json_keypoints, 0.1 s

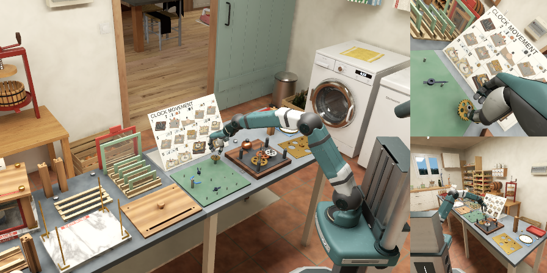R 575 -423 91, 0 0 -100, 76 -65 0, 26, tips 15 26 125, 21 67 126, 4 68 125. Base. Camera 703 1196 1186, -4 -85 -53, -100 2 3
{"arm": {"points": [574.9, -423.4, 210.6, 557.2, -408.2, 90.7, 592.2, -438.3, 90.6], "thumb": [14.9, 26.4, 124.9], "index": [20.8, 67.4, 125.6], "middle": [3.7, 67.8, 125.2]}, "base": [0.0, 0.0, 0.000]}

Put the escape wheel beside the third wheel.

{"arm": {"points": [575.7, -422.9, 207.5, 558.1, -407.8, 87.5, 593.3, -438.2, 87.5], "thumb": [15.0, 26.4, 124.9], "index": [20.7, 67.4, 125.6], "middle": [3.7, 67.6, 125.1]}}
